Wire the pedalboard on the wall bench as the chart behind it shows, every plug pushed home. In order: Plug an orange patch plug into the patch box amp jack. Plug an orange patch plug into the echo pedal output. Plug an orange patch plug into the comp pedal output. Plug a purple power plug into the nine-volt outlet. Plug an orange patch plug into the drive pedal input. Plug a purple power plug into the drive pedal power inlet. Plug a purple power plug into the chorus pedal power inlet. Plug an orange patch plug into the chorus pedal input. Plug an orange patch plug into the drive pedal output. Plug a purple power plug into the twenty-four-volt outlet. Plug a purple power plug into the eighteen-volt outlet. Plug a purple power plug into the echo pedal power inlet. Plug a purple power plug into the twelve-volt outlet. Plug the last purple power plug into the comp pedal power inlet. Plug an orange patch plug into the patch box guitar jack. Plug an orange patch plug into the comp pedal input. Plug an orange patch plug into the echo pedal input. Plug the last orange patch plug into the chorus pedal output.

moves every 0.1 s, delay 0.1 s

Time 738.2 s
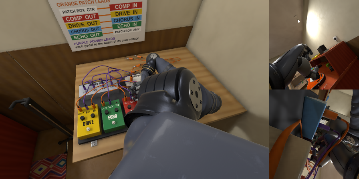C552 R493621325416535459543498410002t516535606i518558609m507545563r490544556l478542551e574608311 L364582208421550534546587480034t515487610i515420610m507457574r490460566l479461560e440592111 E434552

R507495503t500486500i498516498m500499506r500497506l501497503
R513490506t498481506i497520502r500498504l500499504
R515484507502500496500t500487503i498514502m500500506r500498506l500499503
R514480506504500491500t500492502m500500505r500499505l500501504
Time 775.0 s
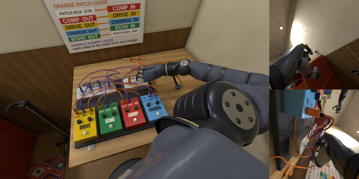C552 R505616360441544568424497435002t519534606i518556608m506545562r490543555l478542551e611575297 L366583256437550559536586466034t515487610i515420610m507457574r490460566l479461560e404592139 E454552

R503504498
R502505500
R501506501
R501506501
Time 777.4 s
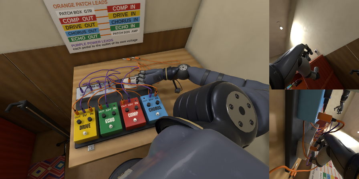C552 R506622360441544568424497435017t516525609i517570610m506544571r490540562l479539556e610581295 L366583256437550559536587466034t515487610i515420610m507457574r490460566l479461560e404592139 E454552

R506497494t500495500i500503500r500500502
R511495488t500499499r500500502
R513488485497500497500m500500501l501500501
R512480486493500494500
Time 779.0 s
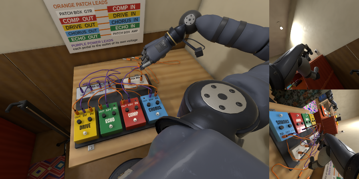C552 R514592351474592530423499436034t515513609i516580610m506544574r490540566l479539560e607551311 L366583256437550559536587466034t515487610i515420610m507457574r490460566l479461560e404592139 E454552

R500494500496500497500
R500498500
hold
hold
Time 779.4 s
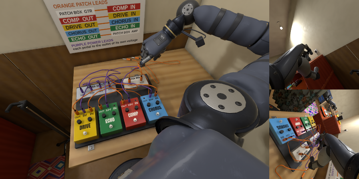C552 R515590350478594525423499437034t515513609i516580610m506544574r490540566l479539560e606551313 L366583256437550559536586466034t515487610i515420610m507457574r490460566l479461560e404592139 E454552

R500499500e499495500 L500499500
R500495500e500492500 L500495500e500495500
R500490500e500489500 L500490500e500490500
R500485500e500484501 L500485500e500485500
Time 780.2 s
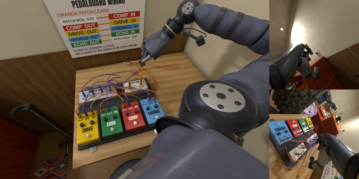C552 R514589350478594525423499437034t515513609i516580610m506544574r490540566l479539560e606552313 L366581256437550559536587466034t515487610i515420610m507457574r490460566l479461560e403593139 E454552

R500478500e499479501 L500478500e499478500
R500480500e500479500 L500479500e500479500
R500479500e500479500 L500479500e500479500
R500478500e500479501 L500479499e500479500
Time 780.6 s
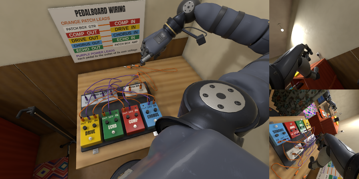C552 R515588350478594525423499437034t515513609i516580610m506544574r490540566l479539560e606552313 L366581256437550559536586465034t515487610i515420610m507457574r490460566l479461560e403592139 E454552

R500480500e500480501 L500480499e500481500
R500482500e500482501 L500482500e500482500
R500482500e500481500 L500482500e501482500
R500480500e500480500 L500481500e501481500
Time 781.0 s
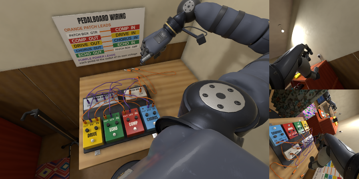C552 R515588350478594525423499437034t515513609i516580610m506544574r490540566l479539560e606550313 L366581256437550559536586466034t515487610i515420610m507457574r490460566l479461560e403591139 E454552

R500480500e500480500 L500480500e500480500
R500481500e500480500 L500481500e500481500
R500482500e500480500 L500482500e500481500
R500480500e500481500 L500481500e500480500
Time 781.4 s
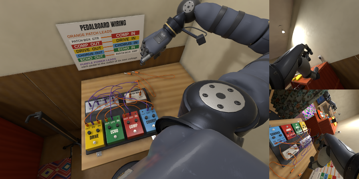C552 R514588350478594525423499437034t515513609i516580610m506544574r490540566l479539560e606551314 L366581256437550559536586466034t515487610i515420610m507457574r490460566l479461560e403592139 E454552

R500480500e500480500 L500479500e500480500
R500480500e500480501 L500479500e500480500
R500480499e500480500 L500480500e500480500
R500481500e500480500 L500482500e501481500
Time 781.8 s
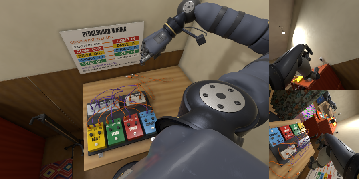C552 R514588350478594525423499437034t515513609i516580610m506544574r490540566l479539560e606552314 L366581256437550559536586466034t515487610i515420610m507457574r490460566l479461560e403592139 E454552

R500486500e500479500 L500486500e503484500
R500491500e500485500 L500491500e503490500
hold
hold
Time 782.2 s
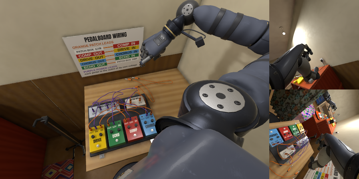C552 R514590350478594525423499437034t515513609i516580610m506544574r490540566l479539560e606551313 L366583256437550559536586465034t515487610i515420610m507457574r490460566l479461560e404592139 E454552

hold
hold
hold
R499503504499504499500t502509497i501492497
R498507509498509499500t502513497i501488497
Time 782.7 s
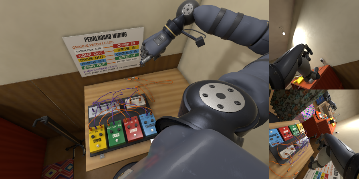C552 R515590350478594525423499437034t515513609i516580610m506544574r490540566l479539560e606550313 L366583256437550559536586465034t515487610i515420610m507457574r490460566l479461560e404592139 E454552

R496511513496514498500i501489498
R496513515495517498500t501502499
R496513516495518498500t500499500i500497500
R496513516496518498500
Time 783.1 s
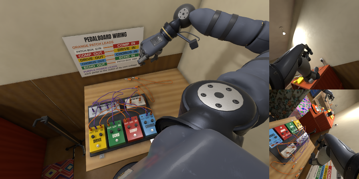C552 R513595355485596523412498453016t517525606i517569608m506544574r490540566l479539560e605550315 L366583256437550559536587466034t515487610i515420610m507457574r490460566l479461560e404592139 E454552

R495513516496518498500t500502500i500499500
R495513516495517499500t500500499i500499500
R496514517495517499500t500503499i500496499m500500499r500501499l500500499
R496514517496518499500t500502500i500500499m499500500l500499500
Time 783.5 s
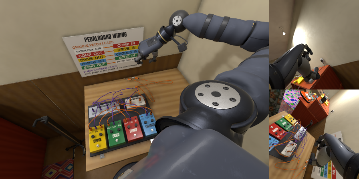C552 R511601363495598518402498481016t517524606i517567608m506544574r490540566l479539560e602549320 L366583256437550559536587466034t515487610i515420610m507457574r490460566l479461560e404592139 E454552

R496514517496518499500t500502500i500498499m500500499r500500499l500500499
R496513516495518500500i500502501m500500501r500500501l501500500
R496513516495518501500i500501501
R497514516496518501500t501500501
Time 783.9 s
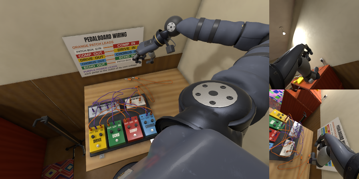C552 R510608370499599511400498509013t517527606i517566608m506543574r490540566l479539559e599550323 L366583256437550559536586466034t515487610i515420610m507457574r490460566l479461560e404592139 E454552

R496514516496517501500
R496514516495517501500
R496513517495518502500
R497513516496518502500
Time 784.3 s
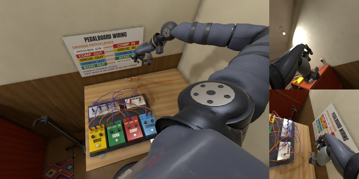C552 R508613377500600504405498531014t518527607i517567608m506543575r490540567l479539559e597551326 L366583256437550559536586466034t515487610i515420610m507457574r490460566l479461560e404592139 E454552

R496513516496518502500
R496514516496518502500
R496514516496518503500
R497514516497518503500
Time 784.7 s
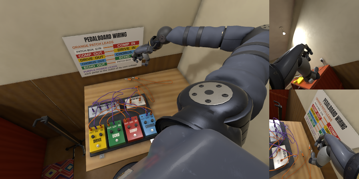C552 R506619383497600497417499556014t518527607i517567608m506543575r490540567l479539559e593553330 L366583256437550559536586466034t515487610i515420610m507457574r490460566l479461560e404592139 E454552

R497514516497517504500
R497513516497518504500
R496513516497518504500
R496514516497518504500
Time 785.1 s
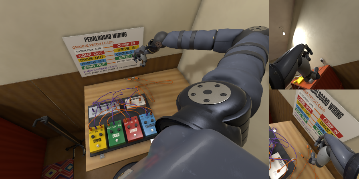C552 R504626391489599493438498578014t518527607i517567608m506543575r490540567l479539559e589557334 L366583256437550559536586465034t515487610i515420610m507457574r490460566l479461560e404592139 E454552

R496514515498518504500
R496514516498518504500
R497514516498518505500
R497514516498518505500
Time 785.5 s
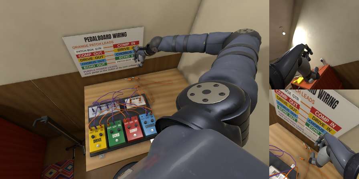C552 R502632398481598493461499592014t518527607i517567608m506543575r490540567l479539559e585561338 L366583256437550559536586465034t515487610i515420610m507457574r490460566l479461560e404592139 E454552

R496513515499518505500
R496513515500518505500
R496514515500518505500
R496514516500518505500e486509508
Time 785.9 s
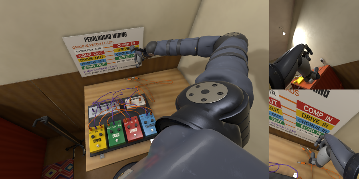C552 R501638404473596497484498599014t518527607i517567608m506543575r490540567l479539559e581564340 L366583256437550559536586465034t515487610i515420610m507457574r490460566l479461560e404592139 E454552

R496514516500518505500
R496514515500518505500
R496521513501518505500
R497528512501518505500
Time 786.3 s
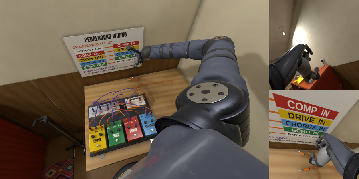C552 R498645412465593506515499599014t518527607i517567608m506543575r490540567l479539559e573571344 L366583256437550559536586465034t515487610i515420610m507457574r490460566l479461560e404592139 E454552

R497538509501517505500
R498546507501516505500
R499551503501514504500
R500551501501511503500e475530498
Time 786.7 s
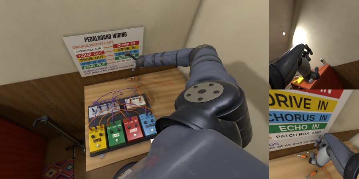C552 R497660416461591515536500593014t518527607i517567608m506543575r490540567l479539559e565579345 L366583256437550559536586465034t515487610i515420610m507457574r490460566l479461560e404592139 E454552

R500542499502508502500e478524498
R500530499502506501500
R501515499
R501504499500501500500
